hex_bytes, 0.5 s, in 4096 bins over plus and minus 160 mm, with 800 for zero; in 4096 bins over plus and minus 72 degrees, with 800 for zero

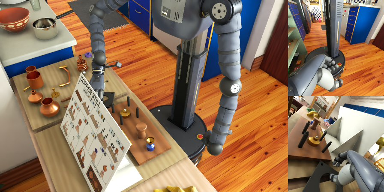R -222 916 902, -1 95 -32, -3 -32 -95, 29, tips 15 24 124, 24 69 125, 6 69 125, -10 40 66, -21 39 59. L 404 1174 853, 55 79 29, 48 -1 -88, 37, tips 15 -21 124, 21 -72 126, 4 -73 125, -13 -73 121, -28 -75 109. Base. Camera 1758, 0 70 72, 100 0 0

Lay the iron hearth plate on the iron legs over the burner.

8027E88B77FF7FC80EB098008008008008008008008008008008008008008008008008008008008008009C5800800800800800800800800800800800800800800800800800800
